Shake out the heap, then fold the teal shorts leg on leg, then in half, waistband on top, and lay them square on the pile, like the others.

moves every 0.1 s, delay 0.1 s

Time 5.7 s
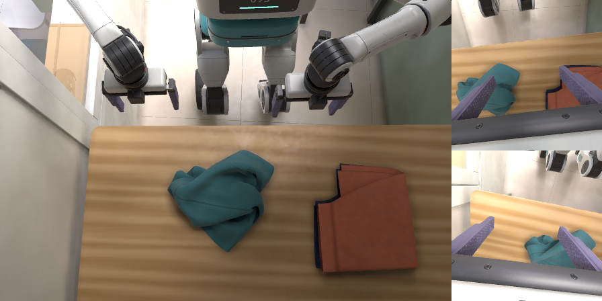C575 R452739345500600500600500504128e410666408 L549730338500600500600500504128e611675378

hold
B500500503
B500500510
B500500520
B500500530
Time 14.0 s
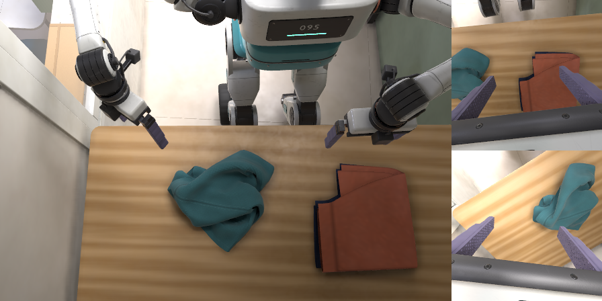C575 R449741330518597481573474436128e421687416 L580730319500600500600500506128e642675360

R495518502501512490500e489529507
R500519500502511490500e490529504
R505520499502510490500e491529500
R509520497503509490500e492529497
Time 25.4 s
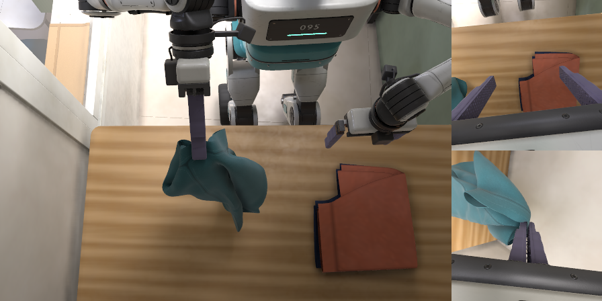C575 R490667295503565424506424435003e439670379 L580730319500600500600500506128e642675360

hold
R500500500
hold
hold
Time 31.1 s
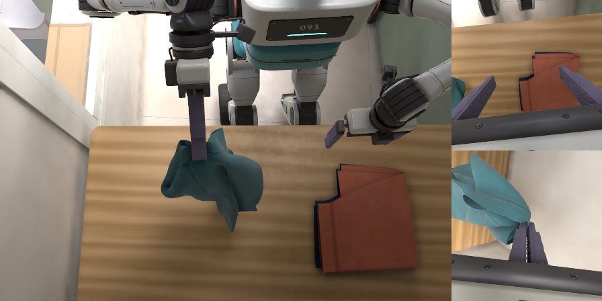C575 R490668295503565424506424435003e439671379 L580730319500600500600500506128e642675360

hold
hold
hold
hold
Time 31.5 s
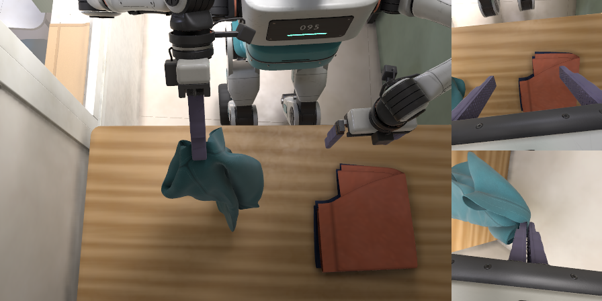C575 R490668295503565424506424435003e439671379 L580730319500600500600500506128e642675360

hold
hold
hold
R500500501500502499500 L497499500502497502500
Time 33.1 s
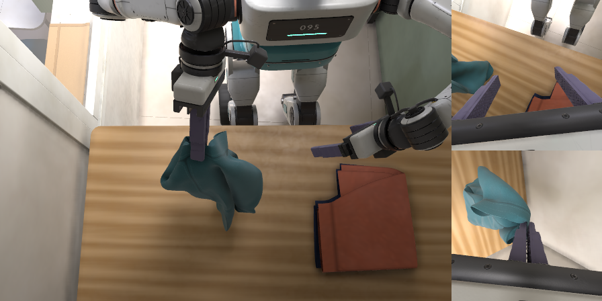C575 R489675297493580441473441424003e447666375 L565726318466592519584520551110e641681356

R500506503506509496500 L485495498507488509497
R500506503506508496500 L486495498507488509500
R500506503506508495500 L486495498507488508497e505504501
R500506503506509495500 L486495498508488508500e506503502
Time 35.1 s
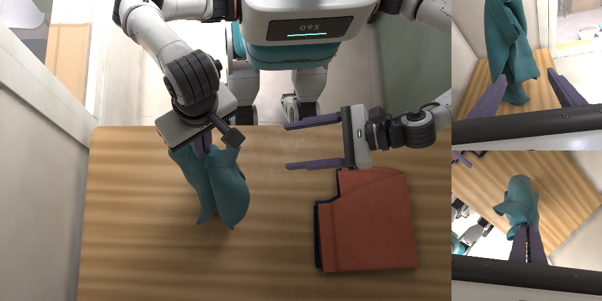C575 R489689302500599489416494446003e460663366 L535715312410544497498501600082e655691359

L499499500500500501497
L500499500500500501497
hold
hold
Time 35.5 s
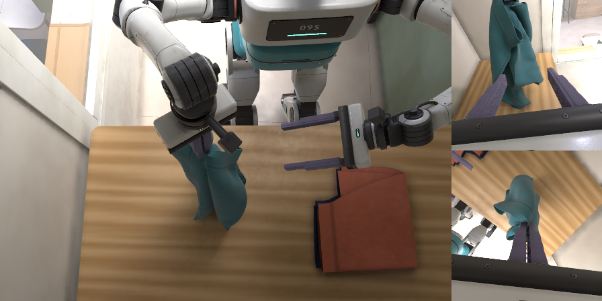C575 R489689303500599489415494447003e460663366 L534714312409542496496500600082e656692359

hold
hold
hold
hold
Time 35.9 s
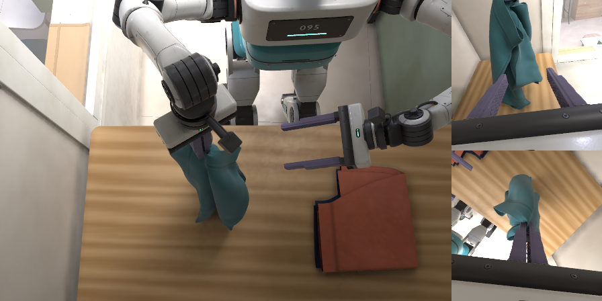C575 R489689303500599489415494447003e460663366 L534714312409542497496500600079e656692359

hold
hold
hold
hold
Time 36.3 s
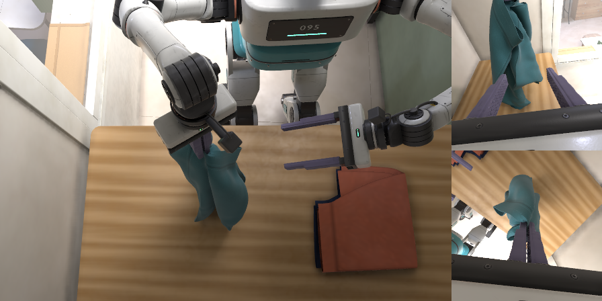C575 R489689303500599489415494447003e460663366 L534714312409542496496500600079e656692359

hold
hold
hold
hold
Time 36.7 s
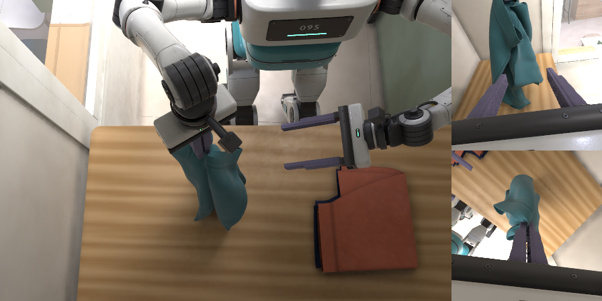C575 R489689303500599489415494447003e460663366 L534714312409542497496500600079e656692359

hold
hold
hold
hold
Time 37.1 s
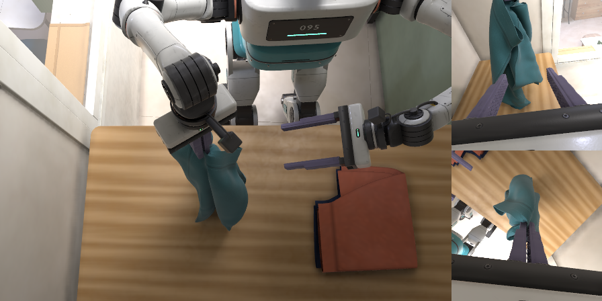C575 R489689303500599489415494447003e460663366 L534714312409542497496500600079e656692359

hold
hold
hold
hold
L497496503499497500500
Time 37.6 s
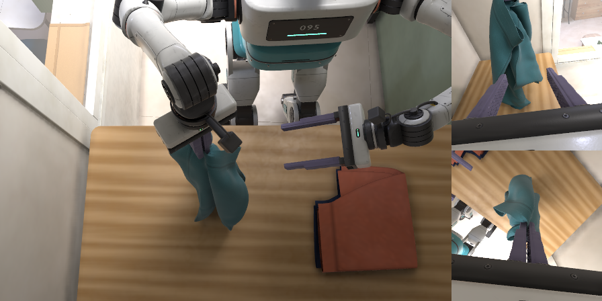C575 R489689303500599489415494447003e460663366 L534714312409542497496500600079e656692359

L493491506498493500494
L489486508497489500500
L487484508496486500489
L485486506496485500500
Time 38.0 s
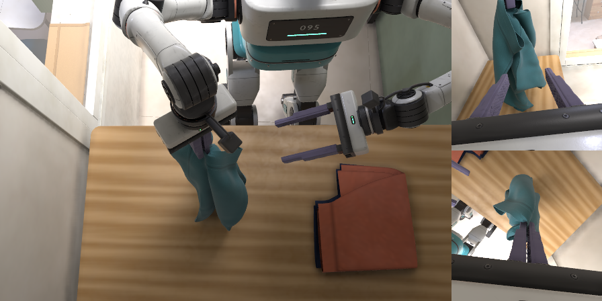C575 R490689303500599489415494447003e460663366 L530709314411541481481504598068e655681365

L484488505496485500495
L484490503496486500500
R500499500 L484491501495486500495
L484494499495485500500
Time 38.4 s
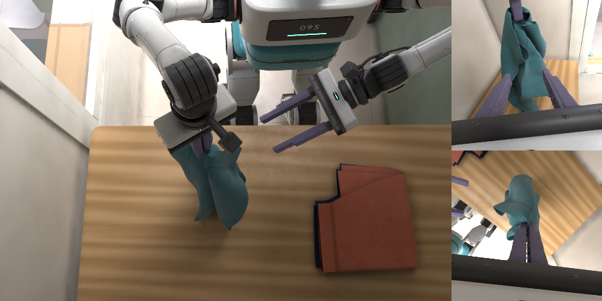C575 R490689303500599489415494447003e460663366 L523705316417539460460510591058e641658379

L484495498496485500495
L486496497496486500500
L488497496496488501500e452483532
L489499496497490501500e464492519
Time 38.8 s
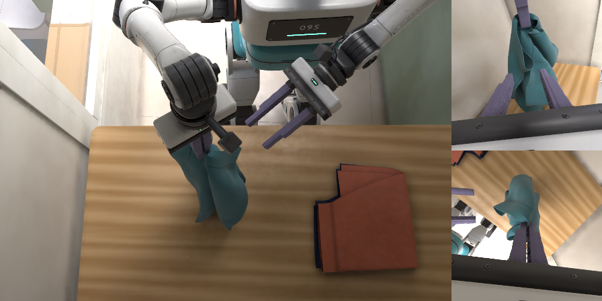C575 R489689303500599489415494447003e460663366 L517703315426536443444515582053e622646394

L487502494498492500500e469497510
L482503491498495500500e471500501
R500499500 L479507485499497500500e474504488
L480511480500499500500e479507479
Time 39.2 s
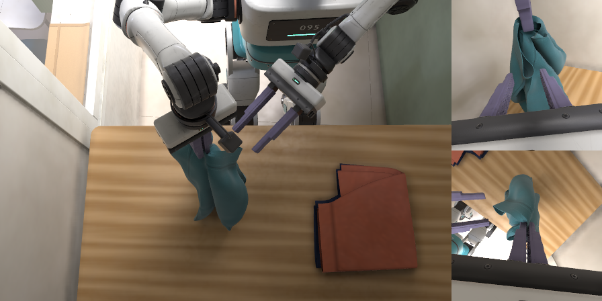C575 R489689303500599489415494447003e460663366 L509704310433534434435517575053e605645397

L484510481
L489507486
L494504494
hold
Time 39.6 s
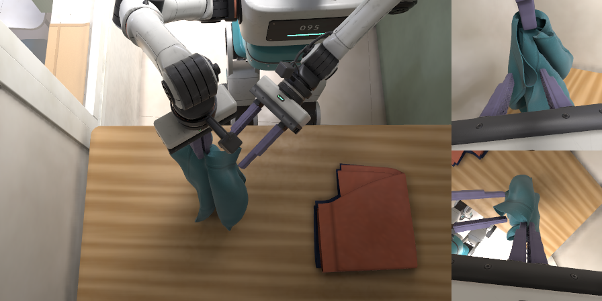C575 R490689303500599489415494447003e460663366 L504708304433534434436517575053e599648390

hold
L501499500
hold
hold
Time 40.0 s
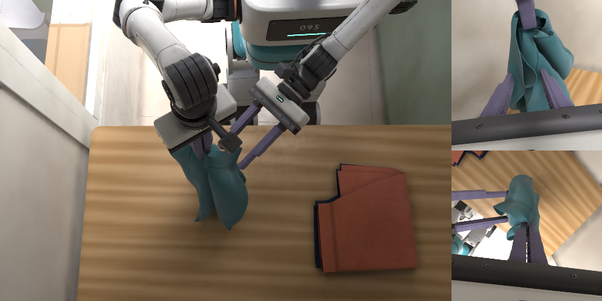C575 R490689303500599489415494447003e460663366 L504708304433534434436517575053e599648390

hold
hold
hold
hold
hold
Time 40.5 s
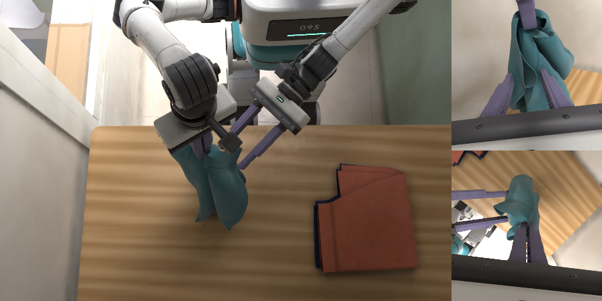C575 R490689303500599489415494447003e460663366 L504708304433534434436517575053e600648390

hold
L499499500500500500491
L498498499500500500479
L498497499
L498497499
hold
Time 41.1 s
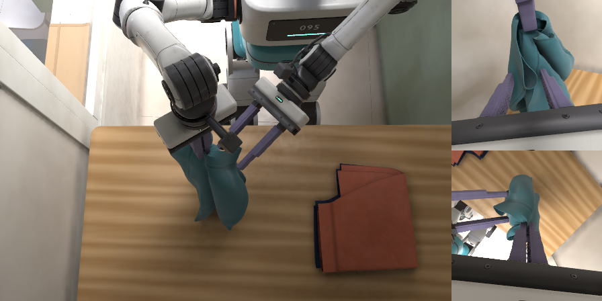C575 R490689303500599489415494447003e460663366 L503707304433534434436516575045e599648390

hold
L500499500500500500490
L500500500500500500490
L500500500500500500497
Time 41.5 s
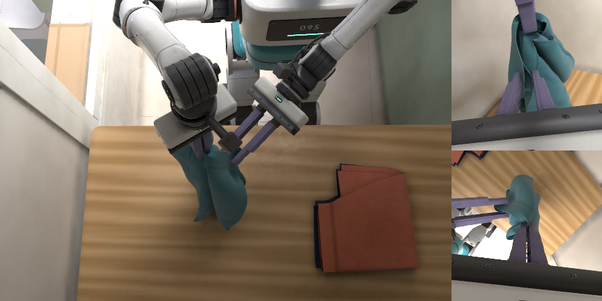C575 R490689303500599489415494447003e460663366 L503707303433534434436516575022e599648390

hold
L500500500500500500490
hold
hold
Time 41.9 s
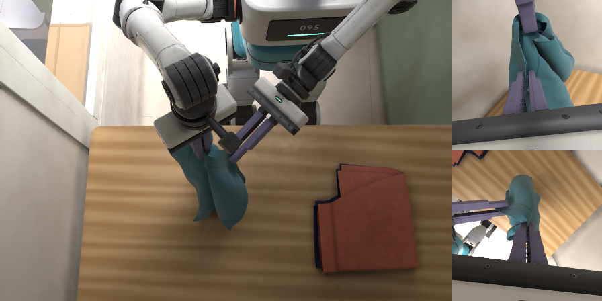C575 R490689303500599489415494447003e460663366 L503707303433534434436516575008e599648390

hold
hold
hold
hold
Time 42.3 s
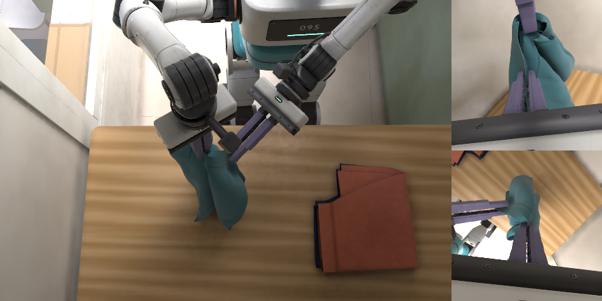C575 R490689303500599489415494447003e460663366 L503707303433534434436516575008e599648390

hold
hold
hold
hold
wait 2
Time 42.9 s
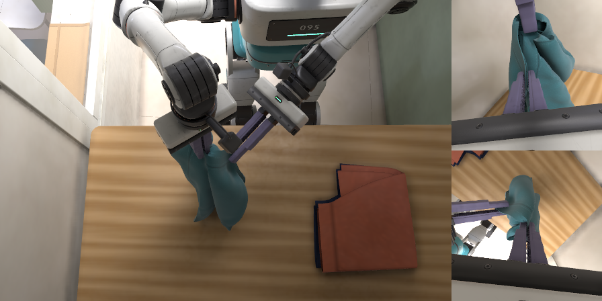C575 R490689303500599489415494447003e460663366 L503707303433534434436516575008e599648390

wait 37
L500500500500500500495
hold
hold
hold
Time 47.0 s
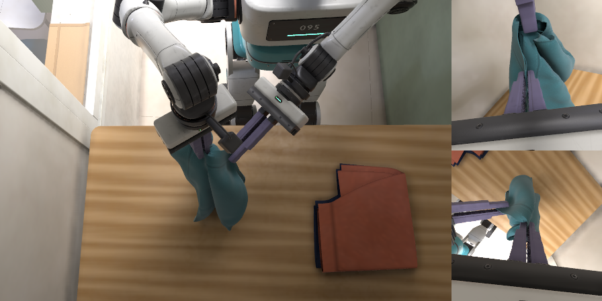C575 R490689303500599489415494447003e460663366 L503707303433534434436516575003e599648390

hold
hold
hold
hold
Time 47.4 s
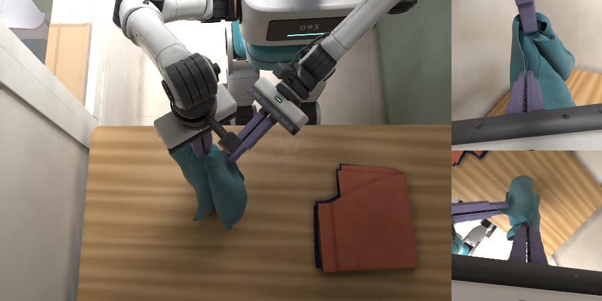C575 R490689303500599489415494447003e460663366 L503707303433534434436516575003e599648390

hold
hold
hold
hold
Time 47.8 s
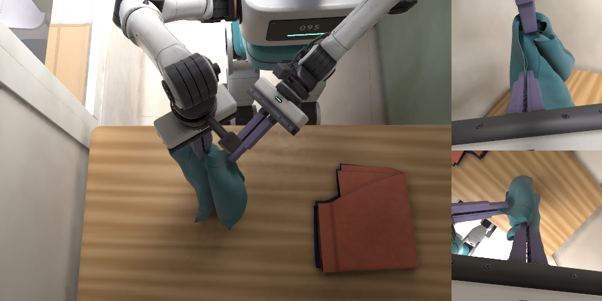C575 R490689303500599489415494447003e460663366 L503707303433534434436516575003e599648390

hold
hold
hold
hold
hold
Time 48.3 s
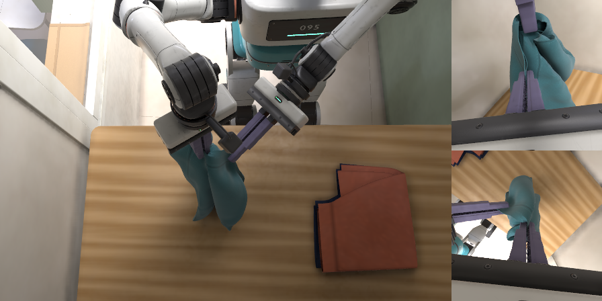C575 R490689303500599489415494447003e460663366 L503707303433534434436516575003e599648390

hold
hold
R500500500500500500513
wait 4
L500499500
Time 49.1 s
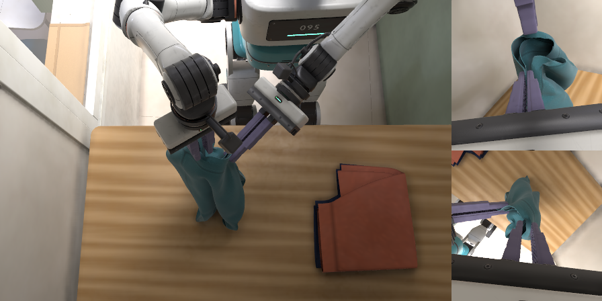C575 R490689303500599489415494447016e460663366 L503707303433534435436516575003e598648390

R500500500500500500517
hold
hold
hold
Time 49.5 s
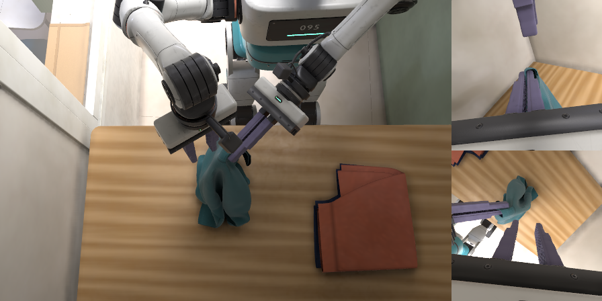C575 R490689303500599489415494447033e460663366 L503707303433534434436516575003e599648390

R500500500500500500517
hold
hold
hold
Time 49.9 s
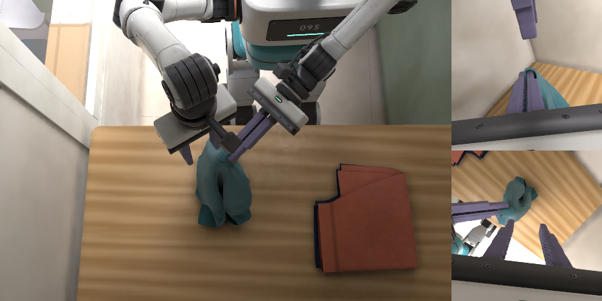C575 R489689302500599489415494447050e460663365 L503707303433534434436516575003e599648390

R498499501500500499500
R492498501498500498500
R485496502496500496504
R477495503494500494500e474504517
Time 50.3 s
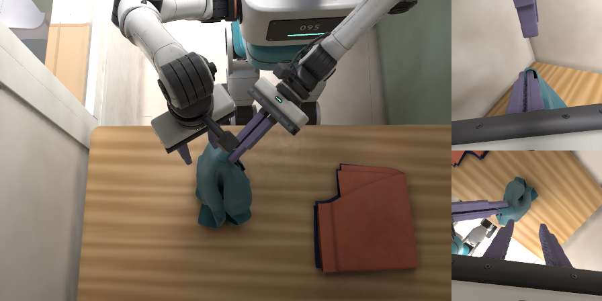C575 R488689303501599488415495447050e459664366 L503707303433534435436516575003e599648390

R473495503492500493507 L501498499499500499500
R474496502492499493500 L502494497498501496500
R478497501492499493500 L504489493496502493500
R484498500492500493500 L507483489494503489500
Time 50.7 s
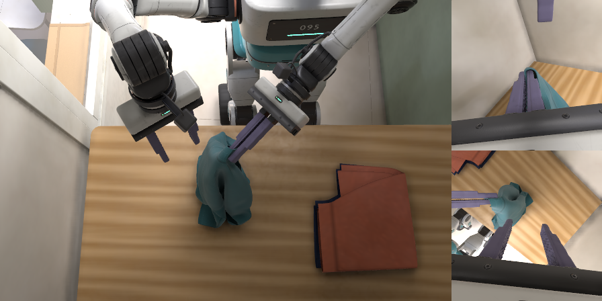C575 R476687304512596476415498447057e443669375 L503705302433536435437521575003e598647392

R489498500492500493500 L509480488493503486500
R494500499492500493500 L509478487492503485500
R497502498491500494503 L509479487492503486500
R499505497491500494500 L509479486493503486500
